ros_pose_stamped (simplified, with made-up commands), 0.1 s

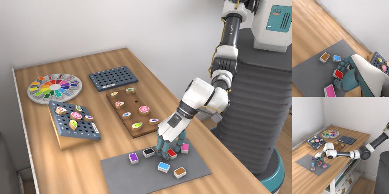R 680 -280 22, 0 0 -100, 81 -59 0, 33, tips 15 22 124, 24 70 125, 6 71 125, -10 40 66, -21 39 60. Base. Camera 1308 -150 703, -77 -27 -58, -34 94 1
pose: {position: {x: 0.6803, y: -0.2795, z: 0.0223}, orientation: {x: 0.891, y: 0.455, z: -0.002, w: 0.002}}
gripper: {position: 0.0330}
thumb: {thumb_x: 0.0152, thumb_y: 0.0224, thumb_z: 0.1245}
index: {index_x: 0.0236, index_y: 0.0702, index_z: 0.1252}
middle: {middle_x: 0.0059, middle_y: 0.0706, middle_z: 0.1249}
ring: {ring_x: -0.0099, ring_y: 0.0400, ring_z: 0.0664}
little: {little_x: -0.0212, little_y: 0.0388, little_z: 0.0600}
base: {forward: 0.0000, left: 0.0000, turn_left: 0.000}

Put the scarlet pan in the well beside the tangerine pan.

pose: {position: {x: 0.6803, y: -0.2796, z: 0.0227}, orientation: {x: 0.891, y: 0.455, z: -0.002, w: 0.002}}
gripper: {position: 0.0240}
thumb: {thumb_x: 0.0152, thumb_y: 0.0284, thumb_z: 0.1245}
index: {index_x: 0.0236, index_y: 0.0662, index_z: 0.1252}
middle: {middle_x: 0.0059, middle_y: 0.0666, middle_z: 0.1248}
ring: {ring_x: -0.0103, ring_y: 0.0400, ring_z: 0.0660}
little: {little_x: -0.0214, little_y: 0.0386, little_z: 0.0596}
